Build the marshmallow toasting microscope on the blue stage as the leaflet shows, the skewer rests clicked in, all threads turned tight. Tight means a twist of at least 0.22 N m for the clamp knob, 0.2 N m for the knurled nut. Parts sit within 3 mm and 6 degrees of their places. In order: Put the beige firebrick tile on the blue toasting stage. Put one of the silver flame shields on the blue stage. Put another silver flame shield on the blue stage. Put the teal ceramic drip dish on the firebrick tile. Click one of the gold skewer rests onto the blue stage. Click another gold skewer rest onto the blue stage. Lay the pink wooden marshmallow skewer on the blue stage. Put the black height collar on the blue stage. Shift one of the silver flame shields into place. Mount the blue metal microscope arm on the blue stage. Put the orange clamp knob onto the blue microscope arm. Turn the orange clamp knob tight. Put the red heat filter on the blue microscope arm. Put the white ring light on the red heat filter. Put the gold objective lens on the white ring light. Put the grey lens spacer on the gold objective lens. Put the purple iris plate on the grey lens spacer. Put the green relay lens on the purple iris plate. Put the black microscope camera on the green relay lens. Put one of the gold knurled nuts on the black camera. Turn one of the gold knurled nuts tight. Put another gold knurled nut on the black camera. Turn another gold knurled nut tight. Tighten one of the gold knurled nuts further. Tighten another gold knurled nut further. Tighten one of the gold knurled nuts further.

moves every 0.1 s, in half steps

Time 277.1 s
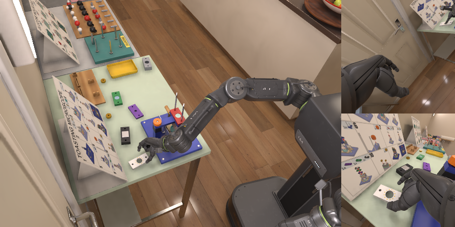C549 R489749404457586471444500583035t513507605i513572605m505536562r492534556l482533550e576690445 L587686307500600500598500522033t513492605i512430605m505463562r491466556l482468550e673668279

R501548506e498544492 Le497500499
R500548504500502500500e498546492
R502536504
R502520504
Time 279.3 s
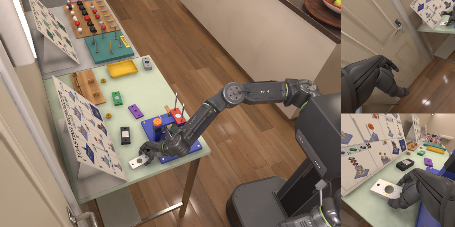C549 R489756404457586472445500584023t514514605i513562605m505536561r492534554l482533549e576696445 L587686307500600500598500522033t513492605i512430605m505463562r491466556l482467550e673668279

R501498502m500500497r500500497l501500498
R501474502t499516497i501484496m500500497l501500498
R501444502r500500498
R501410502t500514498i501487497m500500497r500500498l500500498
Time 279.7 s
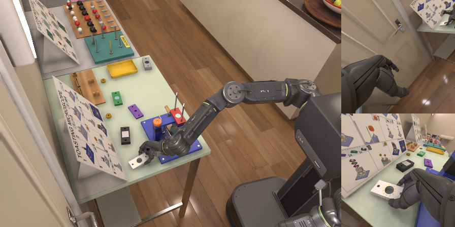C549 R489753404457586472445500584022t513514604i512561605m505536557r492533552l483533547e576695445 L587686307500600500598500522033t513492605i512430605m505463562r491466556l482467550e673668279

R504388503t501509499i501491499r500500498l500500498e504440512
R504376503t501507499i501493499m500500498r500500498
R504374503t502509499i501492499m500501498r500501498l500501499
R503374501t501508499i501492499m500501499r500501499
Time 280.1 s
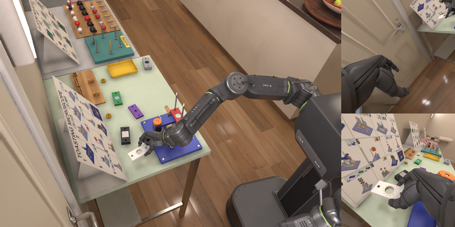C549 R489735404457586472445500584023t513514605i512562605m505537555r492534549l482533545e576685448 L587686307500600500598500522033t513492605i512430605m505463562r491466556l482467550e673668279

R505376504500498500500
R514390518500484500500r500501500l500501500e511446539
R526408532498470501500e515444578
R535430545498458501500
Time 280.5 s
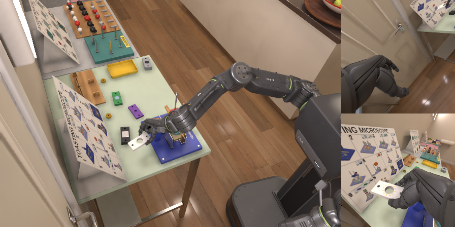C549 R491718406459586469440500580023t513514605i512562606m505537554r492535549l482535544e578676453 L587686307500600500598500522033t513492605i512430605m505463562r491466556l482468550e673668279

R541444553496452502500t501509499i501491498
R542454555496450502500t501511499i501489498r499501499l500500499
R541456553496448502500t501513498i502488497m500500499
R541458553496448502500t501514497i502487497r500501498
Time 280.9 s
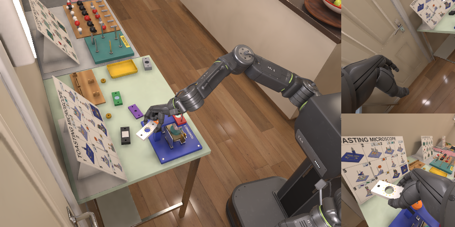C549 R497709413467585458421500562023t513514605i512562605m505537554r491536548l482535544e583671472 L587686307500600500598500522033t513492605i512430605m505463562r491466556l482467550e673668279

R541456553496448502500t501516497i502485497
R541458553496448502500e540506590
R541456553496448502500i502484496
R540458551496448502500l500501499
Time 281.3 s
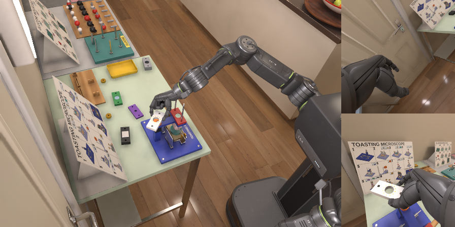C549 R503703421479584450407500537023t514514605i512562605m505537553r492536547l482535543e589672488 L587686308500600500598500522033t513492605i512430605m505463562r491466556l482467550e673668279

R540456551496448500500
R540458551497448499500
R538456552496448500500
R538458552496448500500
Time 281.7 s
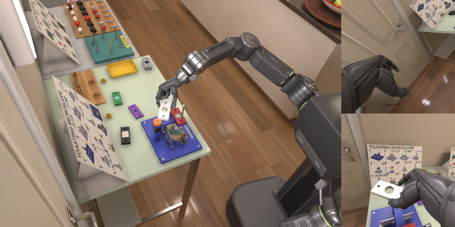C549 R510696429494583445401500510023t514514605i513561605m505537553r492536547l481536542e594675497 L587686308500600500598500522033t513492605i512430605m505463562r491466556l482467550e673668279

R539456550496448500500
R539456550496448500500
R541458549497446499500
R541464549497446499500
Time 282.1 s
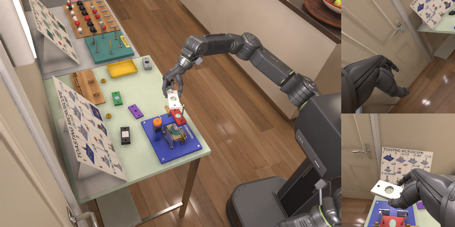C549 R516689437510582444402500482023t514514605i513561605m505537553r492536547l481536542e597678502 L587686308500600500598500522033t513492605i512430605m505463562r491466556l482467550e673668279

R537476546497450499500
R529510534497462499500e501512506
R518538522
R510542511499488498500t501514497i501487497
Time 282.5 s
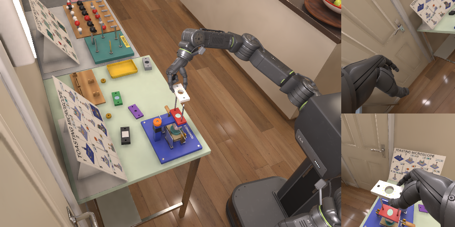C549 R521689443522582447408499461023t514514605i513561605m505537553r492536547l481536542e598680503 L587686308500600500598500522033t513492605i512430605m505463562r491466556l482467550e673668279

R505528504499496498500t501509499i501492499
Rt501508499i501494499r500500501l501499501
Rm500500501
Rt501508499i501493499
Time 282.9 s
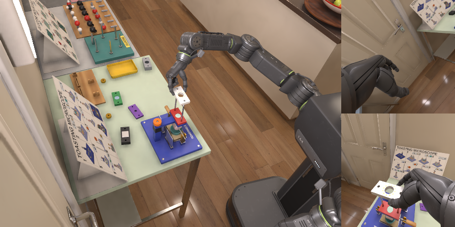C549 R522693443524581447409500459023t514514605i513562605m505537553r492536548l482535543e598681504 L587686308500600500598500522033t513492605i512430605m505463562r491466556l482467550e673668279

Rl500500501
R503500501
R503508501493500499500
R504518503488500499500
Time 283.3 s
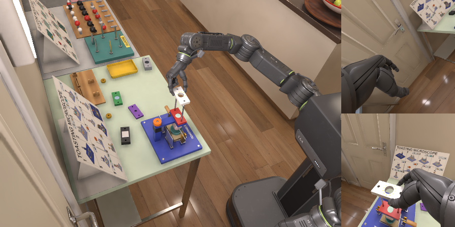C549 R522693443524580445409500459023t514514605i513562605m505537554r492536548l482535544e598682504 L587686308500600500598500522033t513492605i512430605m505463562r491466556l482467550e673668279

R504522503488500499500
R504520503
R503514501
hold
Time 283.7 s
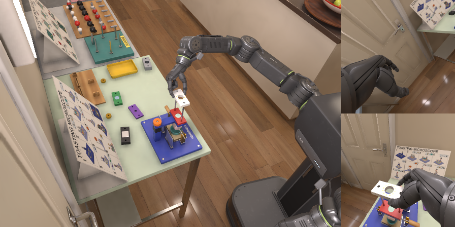C549 R522697443524578442409498459023t514514605i513562605m505537554r492536548l482535544e599684506 L587686308500600500598500522033t513492605i512430605m505463562r491466556l482467550e673668279

hold
hold
hold
R503510501498502501500
R503524501
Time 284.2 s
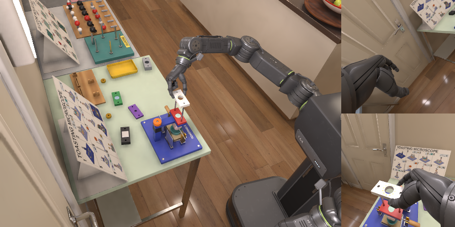C549 R522697443524578442409498460023t514514605i513562605m505537554r492536548l482535544e599685506 L587686308500600500598500522033t513492605i512430605m505463562r491466556l482467550e673668279

R503542501
R503552501
R502558499
R502560499
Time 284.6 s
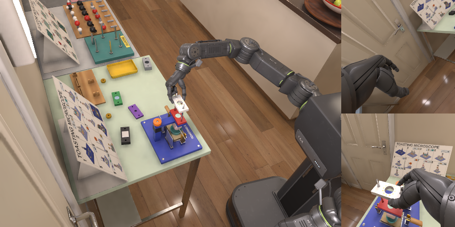C549 R522706443523578441408498460023t514514605i513562605m505537554r492536548l482535544e600688507 L587686308500600500598500522033t513492605i512430605m505463562r491466556l482467550e673668279

R502562499
R503560501
R503560501e505514504
R503556501
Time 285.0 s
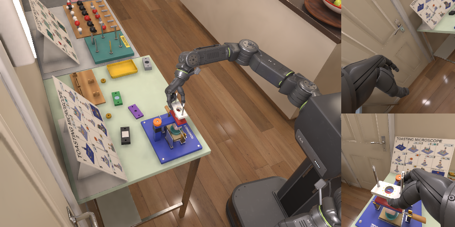C549 R522716443524577441408498460023t514514605i513562605m505537554r492536548l482535544e601691508 L587686308500600500598500522033t513492605i512430605m505463562r491466556l482467550e673668279

R503548501
R502538499
R502524499
R502512499
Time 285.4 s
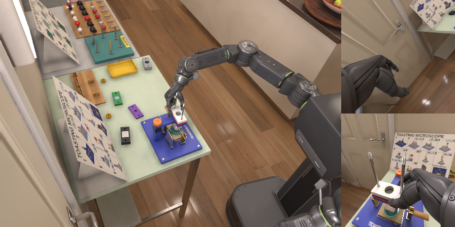C549 R522722443524577441408498460023t514514605i513562605m505537554r492536548l482535544e601693509 L587686308500600500598500522033t513492605i512430605m505463562r491466556l482467550e673668279

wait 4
Rt500504500i500496500
Rt499500500i500499500
Rt500499500i500501500
Rt500498500i500502500
Rt500498500i500502500
